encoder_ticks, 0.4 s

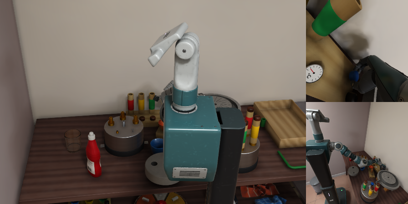R joints -32 49 56 49 16 -52 27, 1 -841 879, -40 -4 -91, 8 -100 1, 28, tips 15 24 124, 24 67 125, 7 67 125, -9 41 58, -21 40 53. Torso joints 827. Base. Camera 128 1001 2010, 1 -86 -51, -100 -2 1
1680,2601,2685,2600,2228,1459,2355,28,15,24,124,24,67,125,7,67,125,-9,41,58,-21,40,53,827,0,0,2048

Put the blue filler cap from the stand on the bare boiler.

1539,2525,2749,2898,2303,1384,2287,13,16,37,122,23,61,124,6,60,123,-10,42,56,-21,41,51,828,0,0,2048
